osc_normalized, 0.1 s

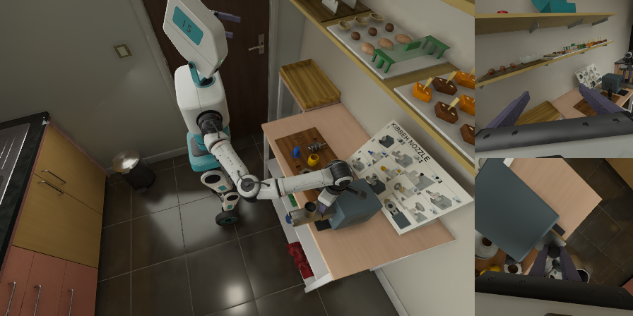R 429 -603 162, 1 -1 -100, -83 -56 0, 28. L 279 268 523, 87 -47 -17, -48 -87 -6, 128. Base. Camera 81 -898 1075, 5 57 -82, 97 -22 -10

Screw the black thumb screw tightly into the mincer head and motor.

[0.000, 0.000, 0.000, 0.005, -0.005, -0.306, 0.62, 0.000, 0.000, 0.000, 0.000, 0.000, 0.000, -1.00, 0.000, 0.000, 0.000]
